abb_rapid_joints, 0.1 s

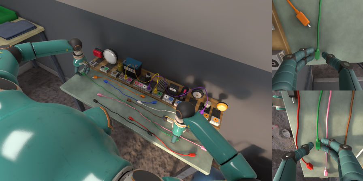R joints 47 65 -48 119 -113 94 -122, 373 -281 23, -1 -10 -100, 100 1 -1, 20, tips 0 -19 145, 12 18 147, -12 18 146. L joints 51 71 -48 88 -106 82 -162, 474 433 23, 2 9 -100, -99 14 -1, 21, tips 0 20 146, 12 -18 147, -12 -18 146. Torso joints 475. Base. Camera 12 -221 729, 57 29 -77, 50 -86 5
T_ROB_R: MoveAbsJ [47.4,65.1,-48.1,118.8,-113.0,93.9,-121.8], vmax, fine, tool0;
T_ROB_R: g_MoveTo 19.9;
T_ROB_R: Set_thumb [0.0,-19.2,145.4];
T_ROB_R: Set_index [11.5,17.7,146.8];
T_ROB_R: Set_middle [-11.5,18.1,146.5];
T_ROB_L: MoveAbsJ [50.7,71.4,-47.8,88.4,-106.3,82.1,-161.6], vmax, fine, tool0;
T_ROB_L: g_MoveTo 20.7;
T_ROB_L: Set_thumb [0.0,19.5,145.6];
T_ROB_L: Set_index [11.5,-18.3,146.6];
T_ROB_L: Set_middle [-11.5,-18.3,146.3];
Set_torso [475.1];
Set_base [0.0,0.0,0.0];

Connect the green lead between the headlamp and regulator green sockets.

T_ROB_R: MoveAbsJ [46.9,64.8,-48.6,118.3,-113.9,93.1,-122.0], vmax, fine, tool0;
T_ROB_R: Set_thumb [0.0,-19.6,145.4];
T_ROB_R: Set_index [11.5,18.6,146.7];
T_ROB_R: Set_middle [-11.5,18.2,146.4];
T_ROB_L: MoveAbsJ [50.3,70.9,-48.1,87.8,-106.7,81.3,-161.7], vmax, fine, tool0;
T_ROB_L: g_MoveTo 20.8;
T_ROB_L: Set_thumb [0.0,19.7,146.0];
T_ROB_L: Set_index [11.5,-18.0,146.6];
T_ROB_L: Set_middle [-11.5,-18.2,146.5];
Set_base [-0.1,0.2,0.0];
